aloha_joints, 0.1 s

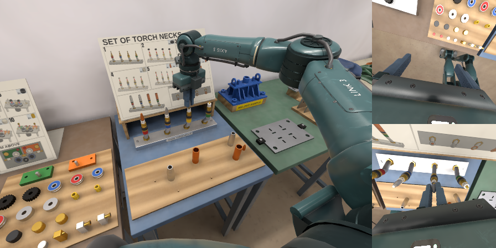R joints 99 36 -101 67 -81 87 -166, 579 -257 968, 0 0 -100, 29 -96 0, 11. L joints 5 107 12 124 113 -94 36, 314 364 1067, 0 0 -100, 0 -100 0, 110. Torso joints 378. Base. Head -24 41. Camera 106 -34 1314, 69 -31 -65, -41 -91 0
[0.085, 1.865, 0.203, 2.168, 1.976, -1.636, 0.628, 1.00, 1.719, 0.623, -1.761, 1.177, -1.422, 1.520, -2.896, 0.10, 0.378, 0.000, 0.000, 0.000, -0.419, 0.714]

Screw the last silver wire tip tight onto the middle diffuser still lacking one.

[0.085, 1.864, 0.203, 2.168, 1.976, -1.636, 0.628, 1.00, 1.711, 0.623, -1.763, 1.179, -1.426, 1.510, -2.894, 0.00, 0.378, 0.000, 0.000, 0.000, -0.418, 0.714]
